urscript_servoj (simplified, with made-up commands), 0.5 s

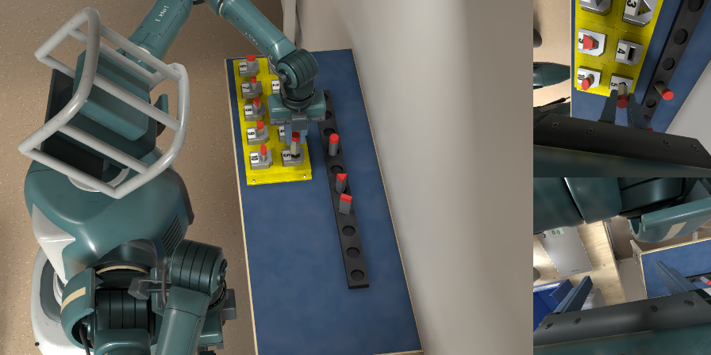R joints 170 76 -110 135 -33 115 -111, 180 -281 304, 0 0 -100, 0 100 0, 110. L joints 107 63 -110 120 -85 82 146, 386 261 71, 0 -1 -100, 100 0 0, 17. Torso joints 373. Base. Camera 218 -812 1429, 6 58 -81, 99 -11 -1
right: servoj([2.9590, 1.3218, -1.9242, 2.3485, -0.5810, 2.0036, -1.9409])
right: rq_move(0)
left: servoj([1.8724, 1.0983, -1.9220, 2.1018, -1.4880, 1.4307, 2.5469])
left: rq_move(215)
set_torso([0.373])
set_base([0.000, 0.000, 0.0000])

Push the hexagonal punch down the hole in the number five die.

left: servoj([1.8421, 1.0893, -1.9329, 2.0908, -1.5162, 1.4026, 2.5464])
left: rq_move(234)
